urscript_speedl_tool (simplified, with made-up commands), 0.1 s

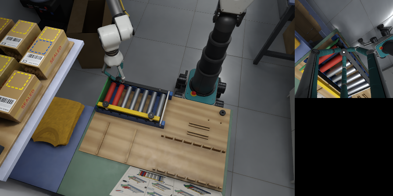R -164 900 624, 0 100 0, 99 0 12, 23, tips 0 -17 198, 16 9 198, -15 10 199. Base. Camera 1765, -1 87 49, 100 2 0

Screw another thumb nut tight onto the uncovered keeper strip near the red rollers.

speedl(in_tool([0.000, 0.000, 0.000, 0.00, 0.01, 2.14]), a=5)
rq_move(243)
set_thumb([0.000, 0.000, 0.000])
set_index([0.000, 0.000, 0.000])
set_middle([-0.011, -0.020, 0.009])
set_base([0.000, 0.000, 0.00])
